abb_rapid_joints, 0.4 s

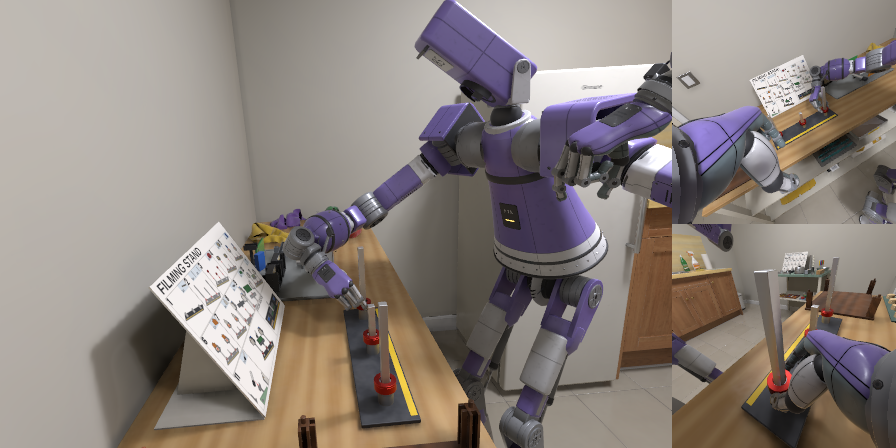R joints 68 29 -46 66 98 -93 -45, 438 -113 853, -58 10 -81, 16 99 1, 20, tips 15 22 124, 15 72 125, 7 43 74, -10 40 65. L joints 18 65 60 135 117 -105 19, 259 294 1163, -13 -22 -97, -86 50 0, 29, tips 15 -16 124, 15 -78 125, 7 -43 74, -10 -40 66. Torso joints 451. Base. Camera 857 626 1283, -43 -87 -25, -89 46 -6
T_ROB_R: MoveAbsJ [68.4,29.3,-46.3,66.2,98.4,-93.5,-45.4], vmax, fine, tool0;
T_ROB_R: g_MoveTo 20.3;
T_ROB_R: Set_thumb [15.3,22.5,124.2];
T_ROB_R: Set_index [14.9,72.3,125.3];
T_ROB_R: Set_middle [6.7,43.4,73.7];
T_ROB_R: Set_ring [-9.7,40.2,65.4];
T_ROB_L: MoveAbsJ [17.5,65.5,59.8,135.0,117.0,-104.7,18.7], vmax, fine, tool0;
T_ROB_L: g_MoveTo 29.5;
T_ROB_L: Set_thumb [14.8,-16.0,124.0];
T_ROB_L: Set_index [14.8,-77.6,125.2];
T_ROB_L: Set_middle [6.6,-43.4,74.1];
T_ROB_L: Set_ring [-9.8,-40.2,66.2];
Set_torso [451.5];
Set_base [0.0,0.0,0.0];

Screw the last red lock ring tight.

T_ROB_R: MoveAbsJ [63.2,34.0,-42.9,74.6,98.1,-85.8,-35.9], vmax, fine, tool0;
T_ROB_R: g_MoveTo 4.2;
T_ROB_R: Set_thumb [16.3,36.8,120.8];
T_ROB_R: Set_index [17.3,57.8,122.1];
T_ROB_R: Set_middle [6.7,43.5,68.4];
T_ROB_R: Set_ring [-9.7,40.6,61.1];
T_ROB_L: MoveAbsJ [17.5,65.5,59.9,135.1,117.2,-104.7,18.9], vmax, fine, tool0;
T_ROB_L: Set_thumb [14.2,-15.5,124.0];
T_ROB_L: Set_index [14.8,-77.7,125.2];
T_ROB_L: Set_middle [6.6,-43.2,73.8];
T_ROB_L: Set_ring [-9.9,-40.1,65.4];
Set_base [0.0,-0.1,0.0];
